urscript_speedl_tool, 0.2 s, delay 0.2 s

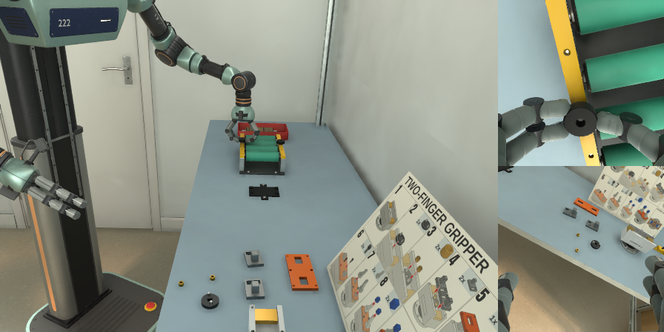R -333 403 688, 83 56 7, 35 -41 -84, 126, tips 0 -75 146, 12 74 147, -12 74 147. L -8 530 1421, 0 100 -1, 97 0 -24, 22, tips 0 21 129, 12 -18 130, -12 -17 130. Base. Camera 1406, 1 41 91, 100 -3 0

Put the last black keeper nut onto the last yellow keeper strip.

speedl(in_tool([0.000, 0.000, 0.000, 0.00, 0.00, 0.00]), a=5) # right
rq_move(0) # right
set_thumb([0.000, 0.000, 0.000]) # right
set_index([0.000, 0.000, 0.000]) # right
set_middle([0.000, 0.000, 0.000]) # right
speedl(in_tool([-0.004, 0.003, 0.002, -0.01, 0.00, -1.45]), a=5) # left
rq_move(192) # left
set_thumb([0.000, 0.013, 0.000]) # left
set_index([0.000, -0.008, 0.000]) # left
set_middle([0.000, -0.008, 0.000]) # left
set_base([0.000, 0.000, 0.00])
